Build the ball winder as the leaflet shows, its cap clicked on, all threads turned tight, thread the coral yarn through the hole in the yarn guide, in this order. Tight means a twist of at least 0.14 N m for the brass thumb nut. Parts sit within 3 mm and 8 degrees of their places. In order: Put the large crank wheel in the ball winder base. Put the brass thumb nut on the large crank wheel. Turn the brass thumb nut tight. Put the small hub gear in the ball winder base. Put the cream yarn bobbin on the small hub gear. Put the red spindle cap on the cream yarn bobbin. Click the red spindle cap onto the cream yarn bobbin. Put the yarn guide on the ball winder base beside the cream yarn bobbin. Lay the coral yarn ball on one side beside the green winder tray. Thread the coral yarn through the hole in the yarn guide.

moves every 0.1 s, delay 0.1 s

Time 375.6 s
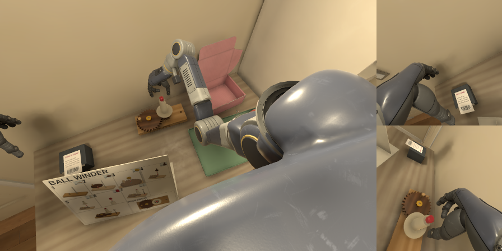C562 R467642365500600501400500494051t514504626i520592628m505549603r490540566l479539559e519622306 L374604291500600500555500416096t515512623i521394624m504394625r487393622l472396602e391605212 E467562

hold
Rm501498493
Rm500500495
R502500498t499508501i499496501
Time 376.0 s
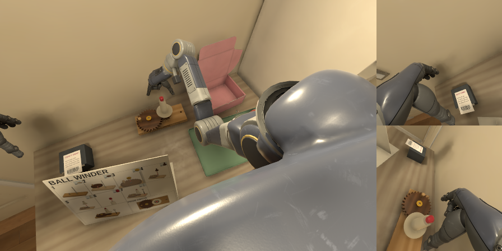C562 R467642365500600501400500494070t516489623i515605624m506542577r490540566l479539559e519622306 L374604291500600500555500416096t515512623i521394624m504394625r487393622l472396602e391605212 E467562

R507506490t499516501i499489501
R515512481i500489501
R525517473500501500500t500512500i500487500
R535520469499502500500t500512500i500488500
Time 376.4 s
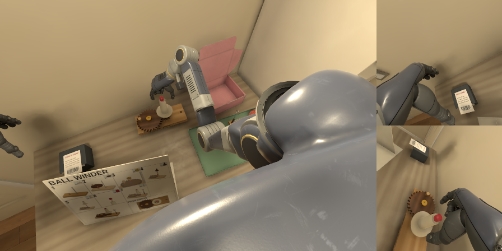C562 R471646359500600501400500494050t515503624i515594625m506543574r490540566l479539559e522625301 L374604291500600500555500416096t515512623i521394624m504394625r487393622l472396602e391605212 E467562

R544516474497504501500t500514500i500487500
R551509482495506501500t500513500i500488500
R556504489494508501500t500510500i500488500
R558502494494508501500t500509500i500488500
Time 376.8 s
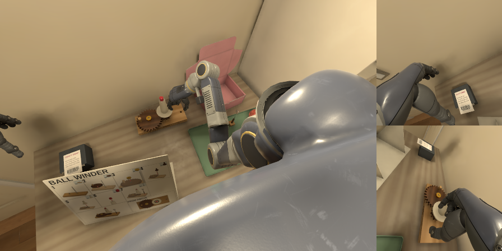C562 R491652349498600496400498502027t515518624i515578625m506543574r490540566l479539559e530631287 L374604292500600500555500416096t515512623i521394624m504394625r487393622l472396602e391605213 E467562

R558500496493508501500t500504500i500493500
R556500497493508501500t501508498i501490498m500501499r500500499l500500499
R546500497495507500500t500501500i500497500m500501500r499500500l500499500
R535500498496505500500t501507498i501492498
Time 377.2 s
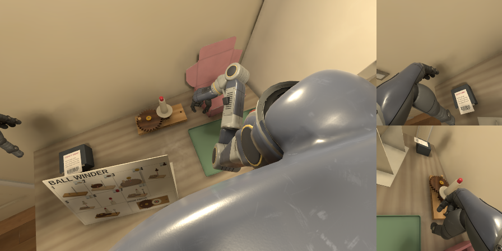C562 R516652347495599487401497515013t515527624i516566625m506543573r490540566l479539559e533632284 L374604292500600500555500416096t515512623i521394624m504394625r487393622l472396602e391605213 E467562

R530500499497504500500t502521493i503480493m500500498r500501498l500500498e511499506
R532502500497504500500t500502500i500498500m500500501r500501500l500501500e522499503
R541507502495506501500t501511497i501490497m500500499r500501498l500501499e528498505
R549513506494508501500t499488504i498513504m500500502r500500502l500500502e528496509
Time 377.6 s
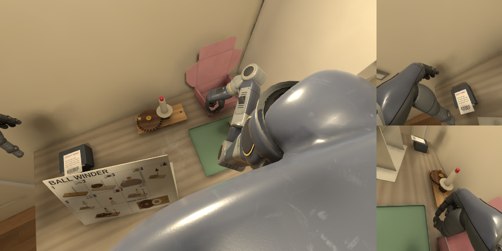C562 R530653347493598482402497522000t516537621i517556622m506544573r490541565l479539558e539631286 L374604292500600500555500416096t515512623i521394624m504394625r487393622l472396602e391605213 E467562

R552519511493510501500e524494515
R550523515493510501500
R546524517494509501500i499504501
R541522516495508500500
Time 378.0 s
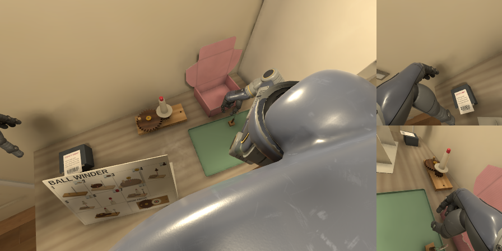C562 R552662352488595473407498536012t515528624i516566625m506544574r490540566l478539560e549629292 L374604292500600500555500416096t515512623i521394624m504394625r487393622l472396602e391605213 E467562

R531517511497506500500
R520511506498504500500
R510505502
hold
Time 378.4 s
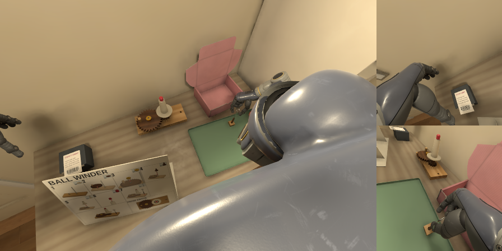C562 R564669356484594469410499544013t515527624i515566625m506544574r490540566l478539560e557624300 L374604292500600500555500416096t515512623i521394624m504394625r487393622l472396602e390605212 E467562

hold
hold
hold
hold
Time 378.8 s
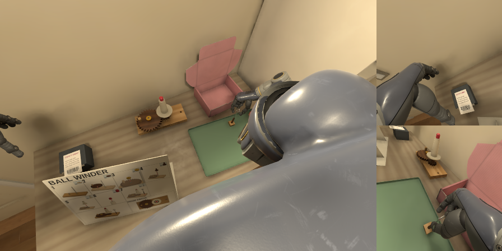C562 R564669357485594469410500544013t515527624i515566625m506544574r490540566l478539560e557624300 L374604292500600500555500416096t515512623i521394624m504394625r487393622l472396602e391605213 E467562

R499500499
hold
hold
hold
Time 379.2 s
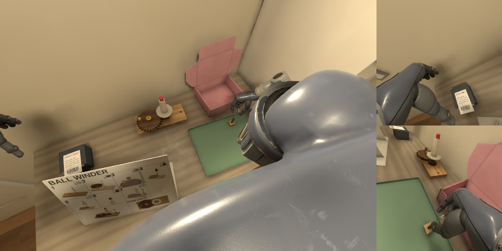C562 R564669357485594469410500544013t515527624i515566625m506544574r490540566l478539560e557624300 L374604292500600500555500416096t515512623i521394624m504394625r487393622l472396602e391605213 E467562

hold
hold
R500510499
R500522499
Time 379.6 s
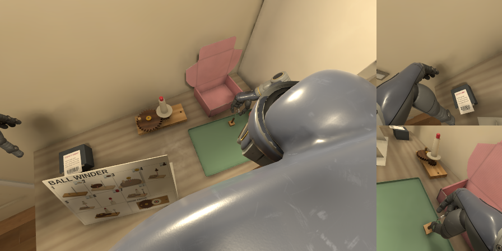C562 R564670357485594469410500544013t515527624i515566625m506544574r490540566l478539560e557624300 L374604292500600500555500416096t515512623i521394624m504394625r487393622l472396602e391605213 E467562

R500527499
R500527499
R500522499
R500515499
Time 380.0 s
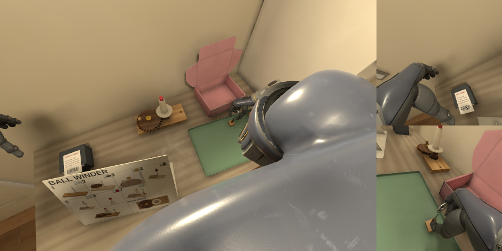C562 R563682356485594469410500544013t515527624i515566625m506544574r490540566l478539560e557624300 L374604292500600500555500416096t515512623i521394624m504394625r487393622l472396602e391605213 E467562

R500507499
hold
hold
hold
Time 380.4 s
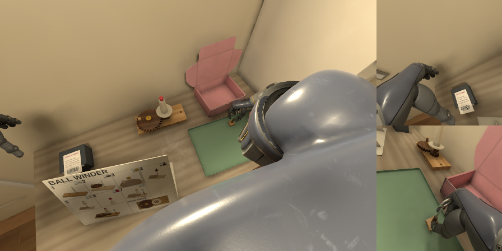C562 R563685357485594469410500544013t515527624i515566625m506544574r490540566l478539560e558623301 L374604292500600500555500416096t515512623i521394624m504394625r487393622l472396602e391605213 E467562

hold
hold
hold
hold
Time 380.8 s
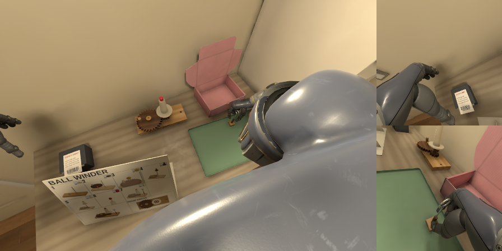C562 R563685356485594469410500544013t515527624i515566625m506544574r490540566l478539560e558623301 L374604292500600500555500416096t515512623i521394624m504394625r487393622l472396602e391605213 E467562

hold
hold
hold
hold
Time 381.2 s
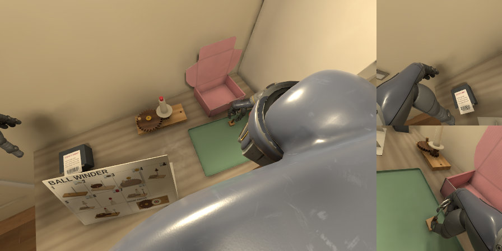C562 R563685356485594469410500544013t515527624i515566625m506544574r490540566l478539560e558623301 L374604292500600500555500416096t515512623i521394624m504394625r487393622l472396602e391605213 E467562

R501500499t500502500i500499500
R502500498t500505500i500495500
Rt500505500
Rt500505500i501495500
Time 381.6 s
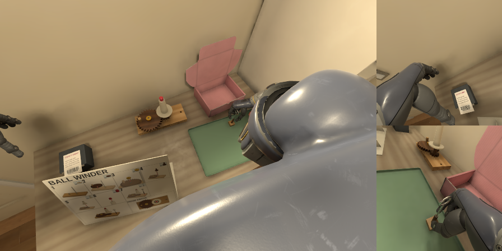C562 R564685356485594469410500544009t515530624i515564625m506544574r490540566l478539560e558623301 L374604292500600500555500416096t515512623i521394624m504394625r487393622l472396602e391605213 E467562

Rt500504500i501495500
Rt500504500i501495500
Rt499504500i500495500
Rt499504500i500495500
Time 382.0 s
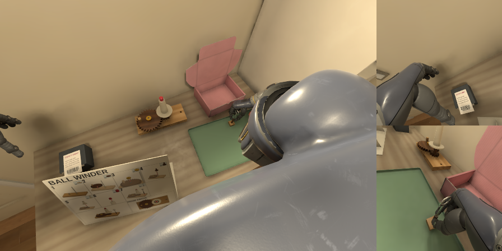C562 R564685356485594469410500544001t515535624i516558626m506544574r490540566l478539560e558623301 L374604292500600500555500416096t515512623i521394624m504394625r487393622l472396602e391605213 E467562

Rt500502499i500497499r500500499
Rt501506497i501494497m500500498r500500498l501500498
Rt502510496i502490496m500500497r500500497
Rm500500497r500500497l501500497
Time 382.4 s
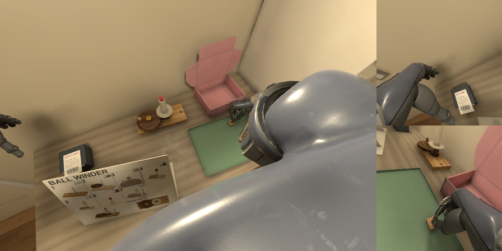C562 R564685356485594469410500544000t515536624i516556625m506544574r490540565l479539559e558623301 L374604292500600500555500416096t515512623i521394624m504394625r487393622l472396602e391605213 E467562

Rt501510497m500500497r500500497
Rm500500497r500500497l501500497
Rm500500497r500500497
R500497499m500500497r500500497l500500498
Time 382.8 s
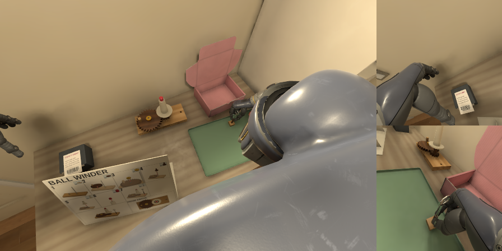C562 R564685356485594469410500544000t515536624i516556625m506544570r490540562l479539556e558623301 L374604292500600500555500416096t515512623i521394624m504394625r487393622l472396602e391605213 E467562

R500488499m500500497r500500497l500500498
R498479500500502500500
R487474502500509500500m500500497r500501497l500501498
R474472504500518500500
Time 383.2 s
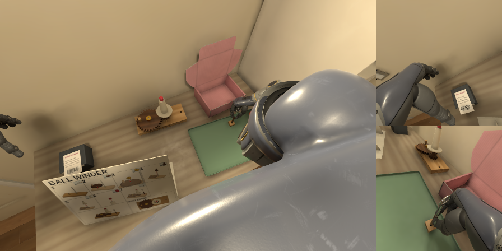C562 R563679357484594470412500547000t515536624i516556625m506544567r490540559l479539553e557624300 L374604292500600500555500416096t515512623i521394624m504394625r487393622l472396602e390605212 E467562

R464472505500525500500m500500497
R459473506500529500500i501490496m500501498r499501499l500501499
R458475507500530500500m500501498
R459477507500530501500t502510497r500501499l500501499
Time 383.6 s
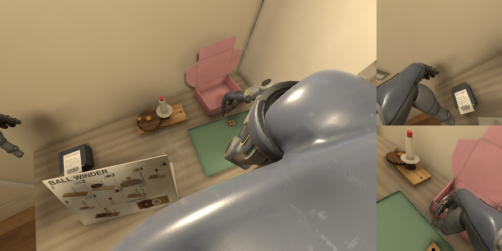C562 R546667360475594478436501577000t515536624i516556625m506545563r490541557l478541552e546630288 L374604292500600500555500416096t515512623i521394624m504394625r487393622l472396602e391605213 E467562

R459483507500530501500
R458490507500530500500
R457495507500530500500
R458498507500530501500
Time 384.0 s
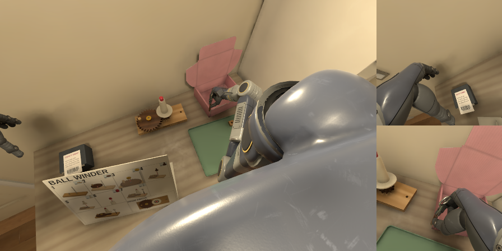C562 R527661364468594491477501597000t516536624i516556625m506545563r490542556l478542551e538633273 L374604292500600500555500416096t515512623i521394624m504394625r487393622l472396602e391605213 E467562

R459499506501529501500
R460499506501528501500
R461502506500528501500
R462505507500528500500
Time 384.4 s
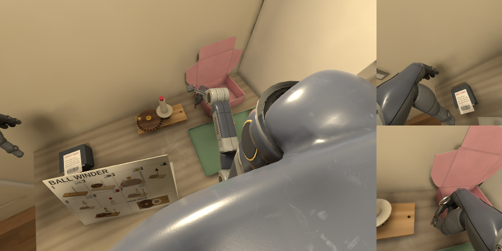C562 R508660368467594506520500598000t516536624i516556625m506545563r490542556l478542551e538633264 L374604292500600500555500416096t515512623i521394624m504394625r487393622l472396602e391605213 E467562

R467515507501525500500
R474528506501520500500
R483531503501513501500
R492525501501507501500
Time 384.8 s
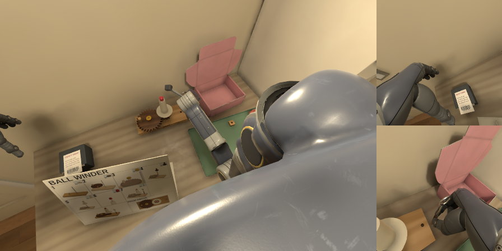C562 R494670370471594517550500586000t516536624i516556625m506545563r490542556l478542551e539633272 L374604292500600500555500416096t515512623i521394624m504394625r487393622l472396602e391605213 E467562

R498515500500503500500
hold
hold
hold
hold
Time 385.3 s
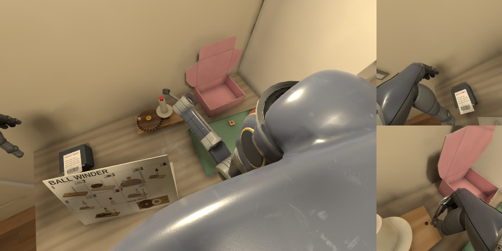C562 R493675371472594519554499584000t516536624i516556625m506545563r490542556l478542551e538633274 L374604292500600500555500416096t515512623i521394624m504394625r487393622l472396602e391605213 E467562

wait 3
R502499500
hold
hold
R500500499
R497503501
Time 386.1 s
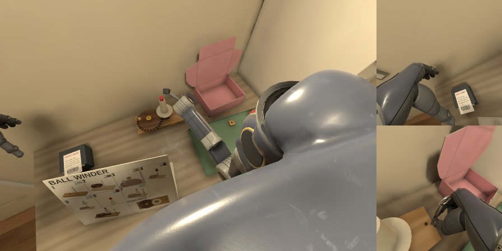C562 R493675371472594519554499584000t516536624i516556625m506545563r490542556l478542551e538633274 L374604292500600500555500416096t515512623i521394624m504394625r487393622l472396602e391605213 E467562

R494506503500498501500
R494507504
R496506503500498500500
R497503501
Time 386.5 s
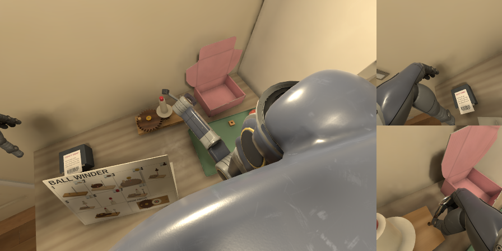C562 R491677372471594518553500585000t516536624i516556625m506545563r490542556l478542551e538633275 L374604292500600500555500416096t515512623i521394624m504394625r487393622l472396602e391605213 E467562

hold
hold
hold
R502500500
R502502500
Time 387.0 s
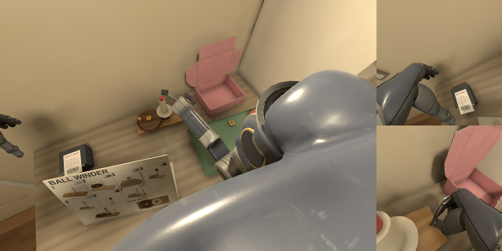C562 R490678373471594518552500586000t516536624i516556625m506545563r490542556l478542551e538633276 L374604292500600500555500416096t515512623i521394624m504394625r487393622l472396602e391605213 E467562

R501504500
R501504500
R501502500
hold
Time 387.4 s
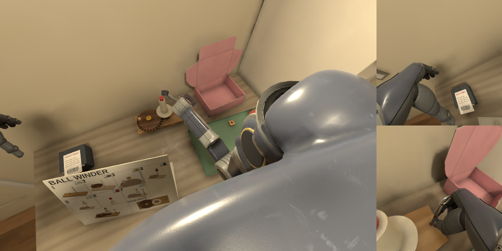C562 R490680373471594518552500586000t516536624i516556625m506545563r490542556l478542551e538633276 L374604292500600500555500416096t515512623i521394624m504394625r487393622l472396602e391605213 E467562

hold
hold
R500502499
R500504499501499500500
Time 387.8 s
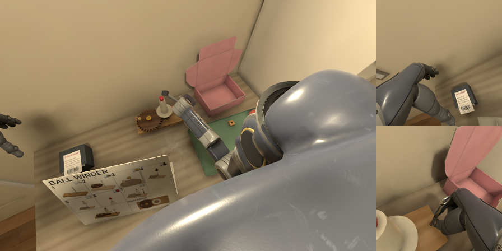C562 R490680373471594518552500586000t516536624i516556625m506545563r490542556l478542551e538633276 L374604292500600500555500416096t515512623i521394624m504394625r487393622l472396602e391605213 E467562

R500504499t500511497r499501500
R501505499
R501505499
R501504500
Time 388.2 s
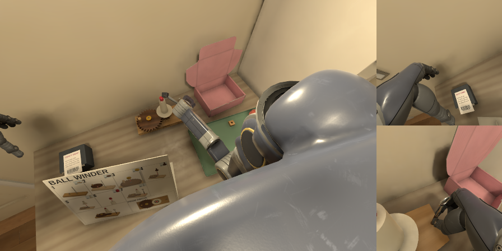C562 R490682373471594519551499586000t515536624i516556625m506545563r490543556l478542551e538633276 L374604292500600500555500416096t515512623i521394624m504394625r487393622l472396602e391605213 E467562

R501504500
R501504499
hold
hold
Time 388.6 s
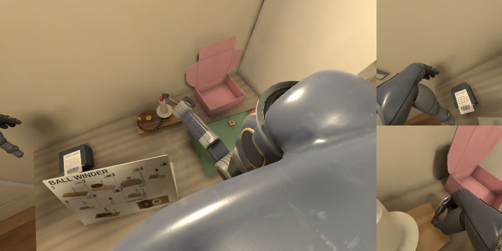C562 R490684373471594519551499586000t515537624i516556625m506545563r490543556l478542551e538633276 L374604292500600500555500416096t515512623i521394624m504394625r487393622l472396602e391605213 E467562

R501500500
hold
Rt501508498i501493498
Rt500503499i500498499
R501499499t500499500i500501500
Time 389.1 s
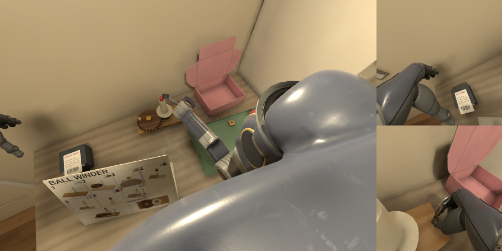C562 R490684373471594519551499586000t515536624i516556625m506545563r490543556l478542551e538633276 L374604292500600500555500416096t515512623i521394624m504394625r487393622l472396602e391605213 E467562

Rt500498500i500502500
Rt500497500i500503500
Rt500496500i499504500
Rt500494500i499506500m500499505r500500503l500499504
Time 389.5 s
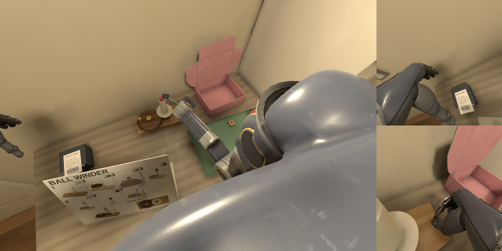C562 R490684373471594519551499586003t515534624i516559625m506545563r490543556l478542551e538633276 L374604292500600500555500416096t515512623i521394624m504394625r487393622l472396602e391605213 E467562

Rm500499504r500499504l500499503
Rm500499508r500498507l501498506
Rm500500504l501499503
R502498499i500501500m500501504r500500503l500500503
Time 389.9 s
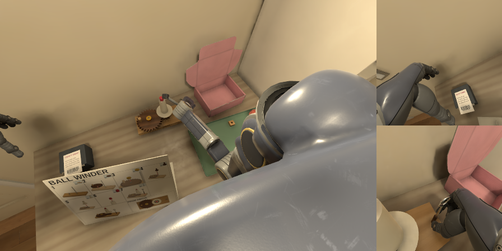C562 R490684373471594519551499586010t514529624i515564625m506544567r490541560l478540555e538633276 L374604292500600500555500416096t515512623i521394624m504394625r487393622l472396602e391605213 E467562

R506492497m500500502r500500502l500500502
R511485493m500500502r500500502
R517477484m500500502
R521471478m500500502l501500501
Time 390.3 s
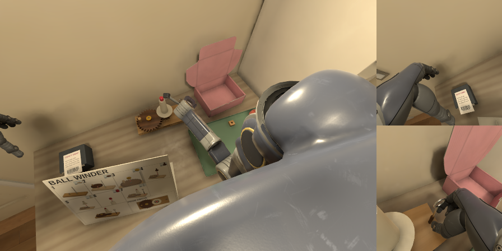C562 R492681371471594519551499586011t515528624i515566625m507544572r490541564l478539558e539633273 L374604292500600500555500416096t515512623i521394624m504394625r487393622l472396602e391605213 E467562

R519475480r500499501
R514483486m500500502
R507492493
hold
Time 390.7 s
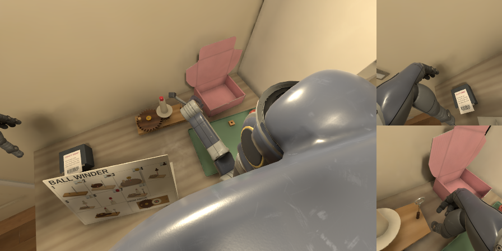C562 R500670364471594519551499586011t515528624i515566625m507544574r490540566l479539559e540633263 L374604292500600500555500416096t515512623i521394624m504394625r487393622l472396602e391605213 E467562

hold
R501500500
hold
hold
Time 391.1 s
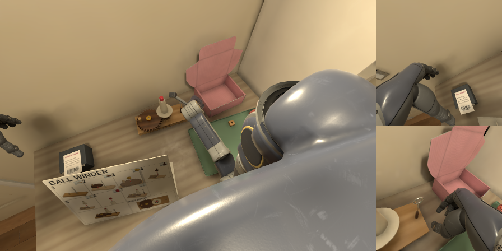C562 R500670363471594519551499586011t515528624i515566625m507544575r490540566l479539559e541633262 L374604292500600500555500416096t515512623i521394624m504394625r487393622l472396602e391605213 E467562

hold
hold
R514500504500498500500t501494500i500506500
R528500509500496499500t501485500i500514500
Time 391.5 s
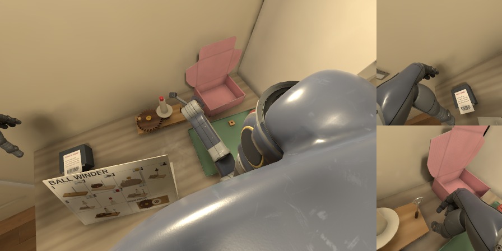C562 R501670363471594518550499586012t515528624i515566625m507544575r490540566l479539559e541633262 L374604292500600500555500416096t515512623i521394624m504394625r487393622l472396602e391605213 E467562

R541499513499494498500t501478500i500522500
R551499516499492497500t500474500i500525500
R556499518500492497500t500480500i500519500
R557500518500492497500
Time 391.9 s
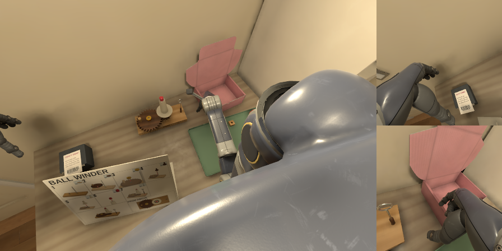C562 R520670370472595514542498591050t515503625i515592626m507544575r490540566l479539559e539633261 L374604292500600500555500416096t515512623i521394624m504394625r487393622l472396602e391605213 E467562

R557500517500491496500
R556501514500489496500
R557502507500485495500
R558503500500482493500
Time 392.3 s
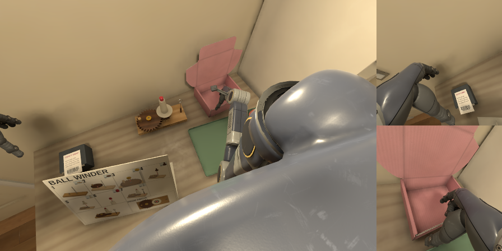C562 R545671377475596510527497596061t515495624i515598626m507544575r490540566l479539559e537633269 L374604292500600500555500416096t515512623i521394624m504394625r487393622l472396602e391605213 E467562

R557504493500479492500e511498523
R556505488500477491500
R556506485500476490500
R555505485500476491500
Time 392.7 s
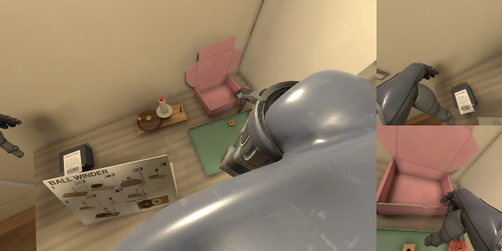C562 R571673373485599503495496600061t515495624i515598626m507544575r490540566l479539559e541632280 L374604292500600500555500416096t515512623i521394624m504394625r487393622l472396602e391605213 E467562

R553505486500477491500
R548505487500479492500
R536503490499483494500
R524501493499489495500
